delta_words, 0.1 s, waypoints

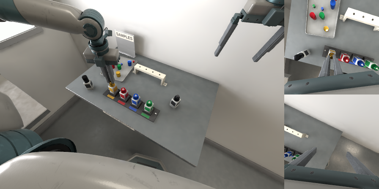R 364 269 380, 0 100 0, 97 0 -25, 128. L -159 425 394, 0 100 0, 99 0 -12, 12. Base. Camera 537, 0 81 58, 100 0 0

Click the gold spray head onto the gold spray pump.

R near 1 tipaway 0 L up 1 close 12 B500500500
